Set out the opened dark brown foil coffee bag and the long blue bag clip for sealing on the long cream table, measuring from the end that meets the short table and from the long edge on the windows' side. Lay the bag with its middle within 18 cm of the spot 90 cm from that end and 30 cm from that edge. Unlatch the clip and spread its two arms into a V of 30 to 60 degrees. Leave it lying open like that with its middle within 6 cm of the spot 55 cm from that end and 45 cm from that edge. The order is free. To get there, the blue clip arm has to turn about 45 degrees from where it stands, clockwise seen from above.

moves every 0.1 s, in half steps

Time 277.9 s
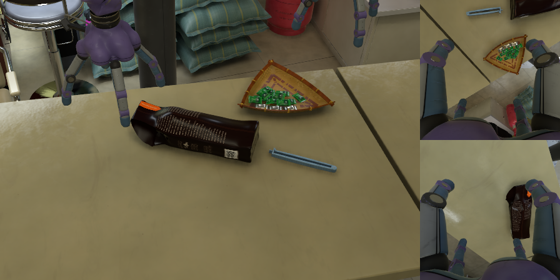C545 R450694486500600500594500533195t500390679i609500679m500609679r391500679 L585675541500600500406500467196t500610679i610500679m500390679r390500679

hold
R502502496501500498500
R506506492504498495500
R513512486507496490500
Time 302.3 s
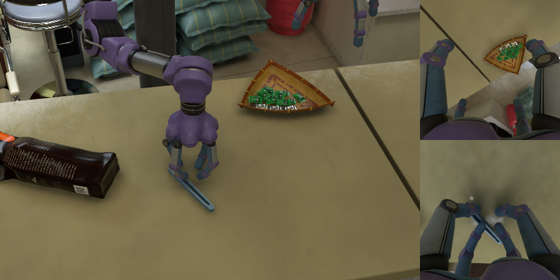C545 R495752479499599484580491441050t500459677i529500679m500529678r473499677 L584675541500600500406500467196t500610679i610500679m500390679r390500679

Rt500479501
Rt500479501r497501503
hold
Rt500502500
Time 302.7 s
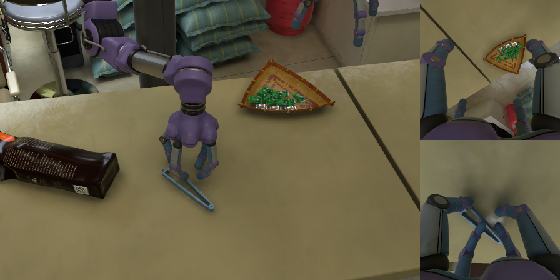C545 R495752479499599484580491441073t500436679i529500679m500529678r473500678 L584675541500600500406500467196t500610679i610500679m500390679r390500679

Rt500508500
Rt500509500
hold
hold
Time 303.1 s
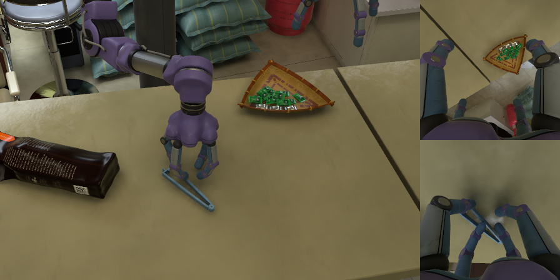C545 R495752479499599484580491441064t500445679i529500679m500529678r473500678 L585675541500600500406500467196t500610679i610500679m500390679r390500679

hold
R501516503503496497500
R498516504503490497500
R496516505505482498500
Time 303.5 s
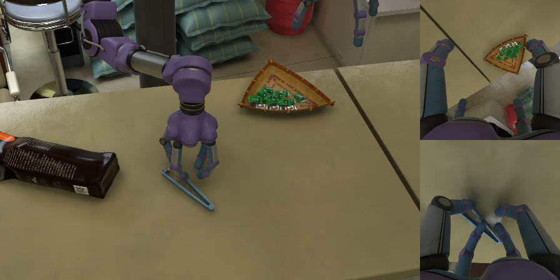C545 R495752479500599484583491445064t500445679i529500679m500529678r474499678 L584675541500600500406500467196t500610679i610500679m500390679r390500679

R493516506504476500500
R493516506503470499500
R492514507503468497500
R493510506505470498500
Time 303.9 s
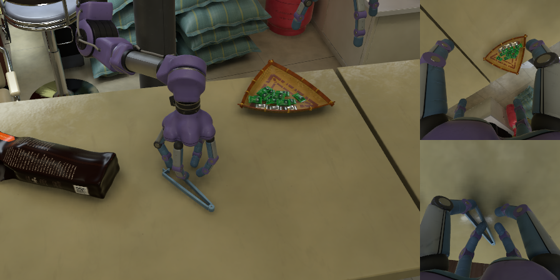C545 R493752480503599484593491464064t500445679i529500679m500529678r474500678 L584675541500600500406500467196t500610679i610500679m500390679r390500679

R494506504504476500500
R495500502503486499500
R497492503503494499500
R497482501
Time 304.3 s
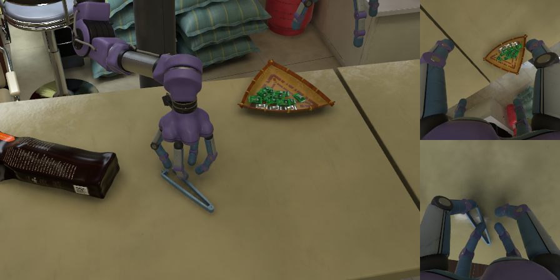C545 R492751480504599486596492472064t500445679i529500679m500529678r471500680 L584675541500600500406500467196t500610679i610500679m500390679r390500679

R500470500
R500466500
R500468500
R500476500
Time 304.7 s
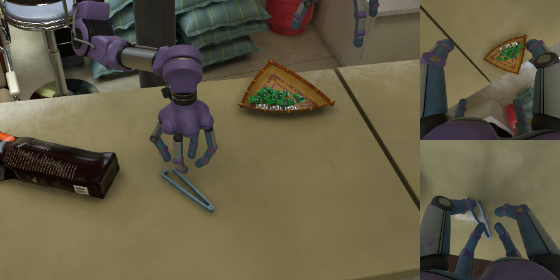C545 R492745480505599486596491472064t500445679i529500679m500529678r470500680 L585675541500600500406500467196t500610679i610500679m500390679r390500679

R501484498
R501492498
hold
hold
hold
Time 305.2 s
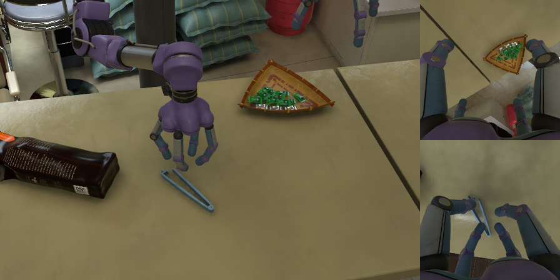C545 R492743480505599486596492472064t500445679i529500679m500529678r470500680 L585675541500600500406500467196t500610679i610500679m500390679r390500679

R500500500501498498500t500501500i525500500m500525500r476500498
R501498498504496495500t500490500i536500500m500536500r465500498
R500498496506496492500
R501496492509494489500
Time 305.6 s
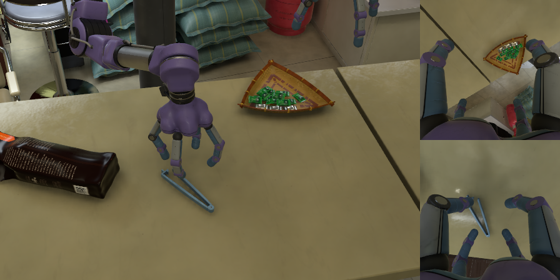C545 R493743480509599489596489474105t500437679i561500679m500561679r439500679 L585675541500600500406500467196t500610679i610500679m500390679r390500679

R502496490511492485500
R503494488515492482500r498500500
R503494488515492482500
R503492488515492482500
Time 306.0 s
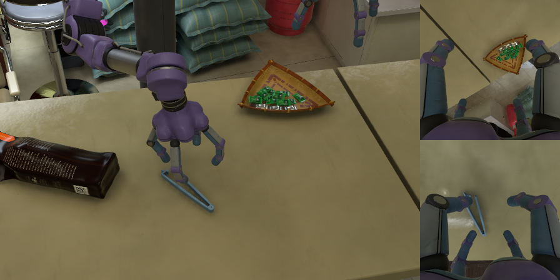C545 R494742478521598500595480478110t500435679i564500679m500565679r435500679 L585675541500600500406500467196t500610679i610500679m500390679r390500679

R501494487513492482500
R501496487514492480500
R501496487515490482500
R503494488515490482500
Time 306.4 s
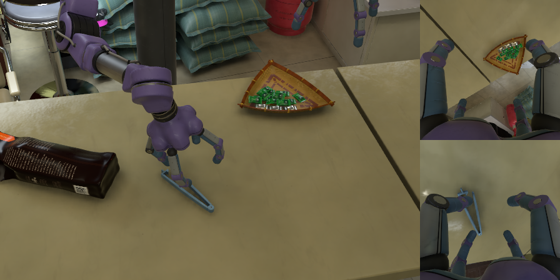C545 R495740476533594512594470482110t500435679i564500679m500565679r435500679 L585675541500600500406500467196t500610679i610500679m500390679r390500679

R503494488513492482500
R503496488513492482500
R502504490511494485500
R503510493509496489500
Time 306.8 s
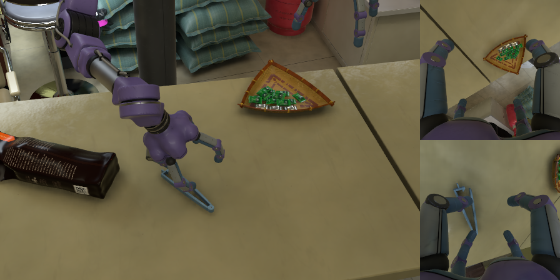C545 R496740474543588522590460484110t500435679i564500679m500565679r435500679 L585676541500600500406500467196t500610679i610500679m500390679r390500679

R502518496505496494500
R501526498502498496500
R501526498
R498524499500500500500
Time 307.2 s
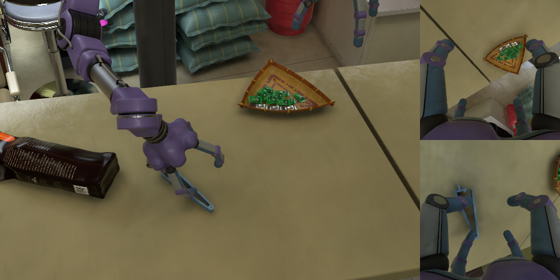C545 R496745473545586524589458484110t500435679i564500679m500565679r435500679 L584675541500600500406500467196t500610679i610500679m500390679r390500679

R500518500
R500514500
R502510501500506500500
R505510502500512500500
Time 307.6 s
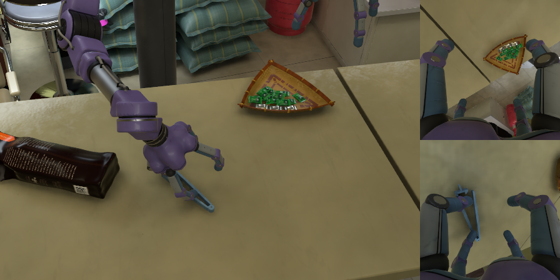C545 R496747473545586523589458482110t500435679i565500679m500565679r437501678 L585675541500600500406500467196t500610679i610500679m500390679r390500679

R508508501500518500500
R513506501502524501500r497498501
R515506500502532501500r496497502
R517506501503536499500r495497502
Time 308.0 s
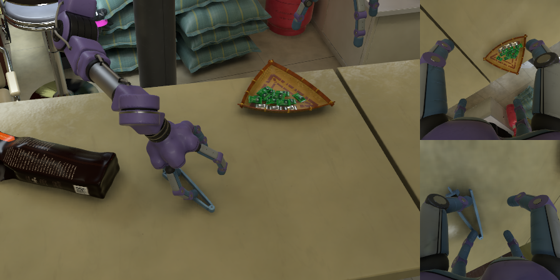C545 R499747473548587513584458466110t500435679i565500679m500565679r438502678 L585675541500600500406500467196t500610679i610500679m500390679r390500679

R518506499503538499500
R519506497503538499500r494496501
R519506497503538499500r493496501
R518506495503538499500r492496501
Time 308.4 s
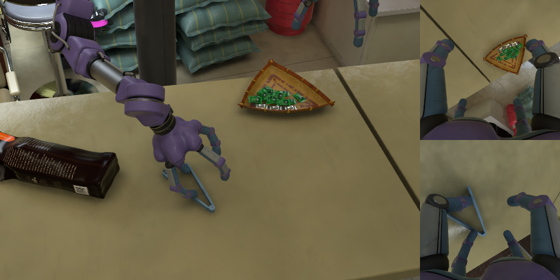C545 R503747471550586500572458444110t500435679i565500679m500565679r438501678 L585675541500600500406500467196t500610679i610500679m500390679r390500679

R516508494503538499500
R517508492503538499500r492496501
R515508491503538499500
R515508491503536499500r491495502
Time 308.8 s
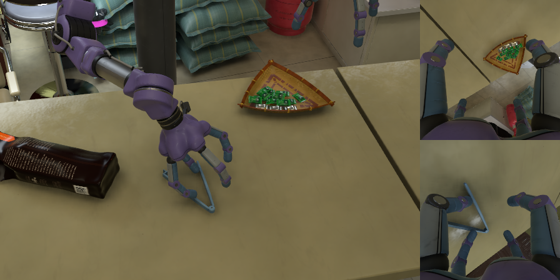C545 R506747469549586486554458427110t500435679i565500679m500565679r437501678 L585675541500600500406500467196t500610679i610500679m500390679r390500679

R513508491503534499500
R510508492501530498500
R507510494501522498500r492496501
R503510497503514499500r492496501
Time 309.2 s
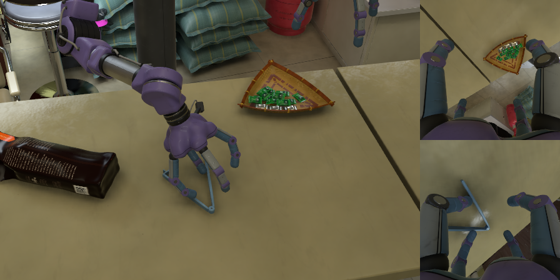C545 R508747467545586477540457419110t500435679i565500679m500565679r435501679 L584675541500600500406500467196t500610679i610500679m500390679r390500679

R503510499
hold
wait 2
R499506502
R499502502
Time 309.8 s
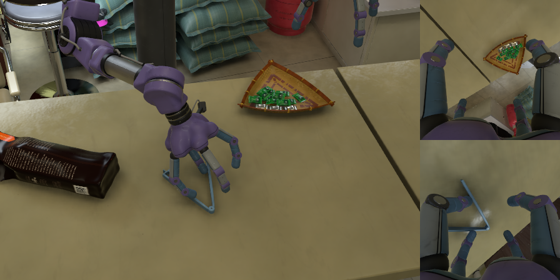C545 R509747467544586476539458418110t500435679i565500679m500565679r434500679 L585675541500600500406500467196t500610679i610500679m500390679r390500679

R498498499
R498490499
R498480499r496497500
R499468502r501500499
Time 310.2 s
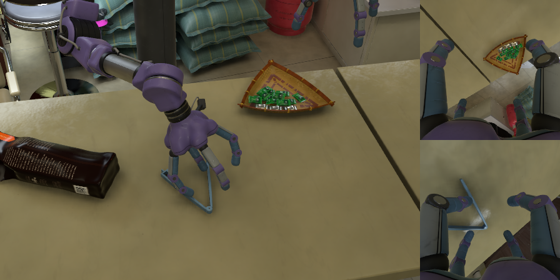C545 R508744467545586477538458418110t500435679i565500679m500565679r429496680 L584675541500600500406500467196t500610679i610500679m500390679r390500679

R498458504r505503499
R493450510r506504499
R490444517
R484438526
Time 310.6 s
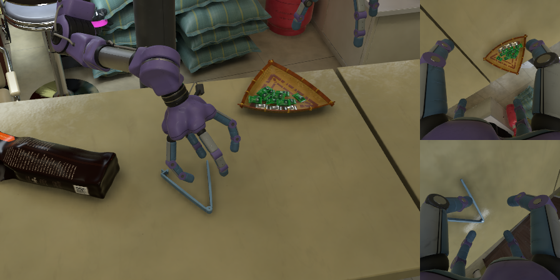C545 R507733470545586477538458418110t500435679i565500679m500565679r434500679 L585675541500600500406500467196t500610679i610500679m500390679r390500679

R481438533
R478442534r501500500
R482450531
R487464523
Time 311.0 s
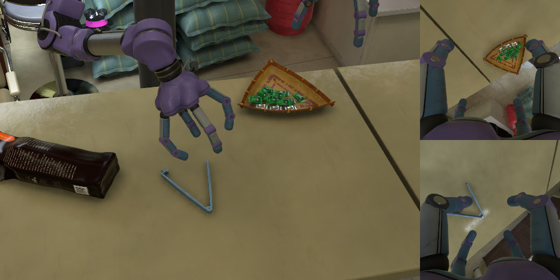C545 R503721476545586477538458418110t500435679i565500679m500565679r435500679 L585675541500600500406500467196t500610679i610500679m500390679r390500679

R492478514
R495490506
R499496502
hold
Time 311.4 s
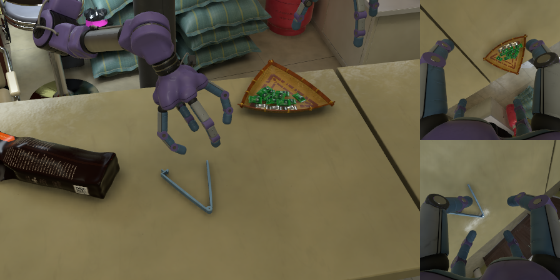C545 R502719478545586477538458417110t500435679i565500679m500565679r435500679 L585675541500600500406500467196t500610679i610500679m500390679r390500679

hold
hold
hold
hold
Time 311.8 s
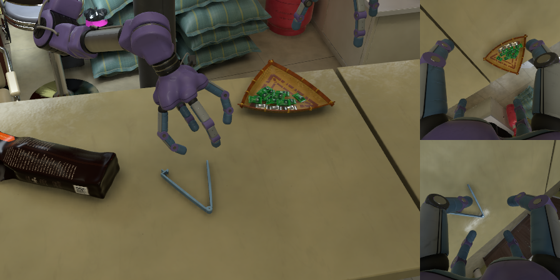C545 R502719478545586477538458417110t500435679i565500679m500565679r435500679 L585675541500600500406500467196t500610679i610500679m500390679r390500679

hold
hold
hold
hold
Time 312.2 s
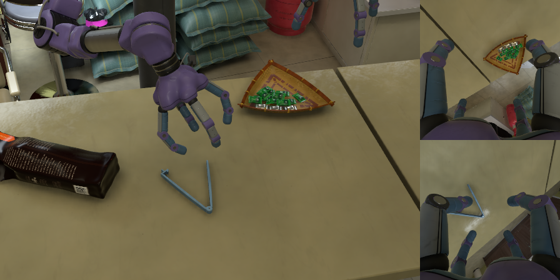C545 R502719478545586477538458417110t500435679i565500679m500565679r435500679 L585675541500600500406500467196t500610679i610500679m500390679r390500679

done
